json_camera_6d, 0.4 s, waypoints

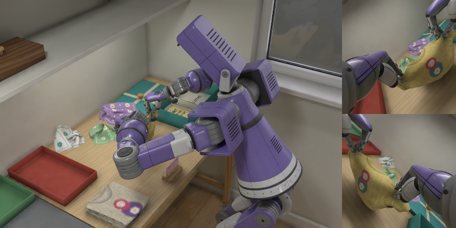R -106 -7 2040, -26 77 58, -94 -33 2, 1, tips 15 33 124, 22 49 125, 2 49 126, -13 47 122. L -213 88 1898, -16 69 71, 59 64 -49, 0, tips 16 -36 124, 22 -50 126, 3 -45 125, -13 -47 122. Base. Camera 1281, 0 -83 -55
{"right": {"position": [-0.106, -0.007, 2.040], "rotation": [-0.212, 0.544, -0.812, -0.943, -0.332, 0.024], "gripper": 0.001, "thumb": [0.015, 0.033, 0.124], "index": [0.022, 0.049, 0.125], "middle": [0.002, 0.049, 0.126], "ring": [-0.013, 0.047, 0.122]}, "left": {"position": [-0.213, 0.088, 1.898], "rotation": [0.790, -0.340, 0.510, 0.592, 0.639, -0.491], "gripper": 0.000, "thumb": [0.016, -0.036, 0.124], "index": [0.022, -0.050, 0.126], "middle": [0.003, -0.045, 0.125], "ring": [-0.013, -0.047, 0.122]}, "base": [0.000, 0.000, 0.000]}

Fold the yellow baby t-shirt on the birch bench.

{"right": {"position": [-0.077, 0.022, 2.040], "rotation": [-0.213, 0.544, -0.811, -0.955, -0.290, 0.056], "gripper": 0.000, "thumb": [0.018, 0.066, 0.109], "index": [0.018, 0.029, 0.115], "middle": [0.005, 0.037, 0.120], "ring": [-0.013, 0.047, 0.122]}, "left": {"position": [-0.186, 0.118, 1.897], "rotation": [0.790, -0.343, 0.508, 0.599, 0.606, -0.524], "gripper": 0.000, "thumb": [0.019, -0.068, 0.109], "index": [0.019, -0.029, 0.115], "middle": [0.005, -0.037, 0.120], "ring": [-0.013, -0.048, 0.122]}, "base": [0.000, 0.000, 0.000]}
